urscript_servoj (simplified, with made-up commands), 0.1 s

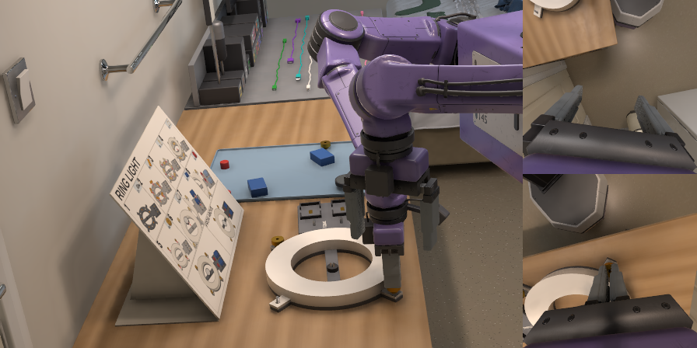R joints 107 0 63 97 -54 -73 133, 381 79 43, -1 0 -100, 40 92 0, 9. L joints 152 57 40 102 84 111 -139, 472 329 281, 0 0 -100, -72 69 0, 94. Torso joints 652. Base. Camera 855 1316 868, -19 -89 -41, -96 26 -12
right: servoj([1.8664, 0.0033, 1.1045, 1.7010, -0.9406, -1.2828, 2.3250])
right: rq_move(231)
left: servoj([2.6502, 0.9941, 0.6993, 1.7777, 1.4630, 1.9293, -2.4189])
left: rq_move(0)
set_torso([0.652])
set_base([0.000, 0.000, 0.0000])

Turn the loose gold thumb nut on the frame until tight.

right: servoj([1.8069, 0.0415, 1.1630, 1.7117, -0.9895, -1.3553, 1.9256])
right: rq_move(230)
left: servoj([2.6524, 0.9925, 0.6998, 1.7767, 1.4635, 1.9320, -2.4202])
set_torso([0.651])
set_base([0.000, 0.000, -0.0005])
